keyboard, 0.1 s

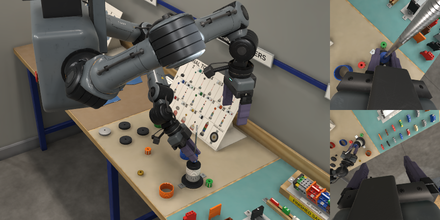R 221 672 1017, 0 100 0, 27 0 -96, 94. L 143 1025 1239, 64 73 -23, -34 0 -94, 27. Base. Camera 1160, 2 55 83, 100 -3 0

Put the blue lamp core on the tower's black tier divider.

L> f4 w1 x6
